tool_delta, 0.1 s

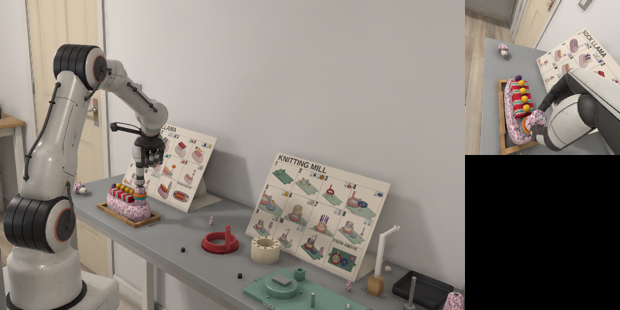R -303 576 1608, -8 100 -3, -16 2 99, 18, tips 21 38 177, 22 92 178, 9 64 89, -14 60 80, -31 59 72. Base. Camera 1552, 1 29 96, 100 -3 0

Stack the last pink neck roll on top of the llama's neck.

R499500508500500500485t501511497i501489497m500500500r499500501l501500500
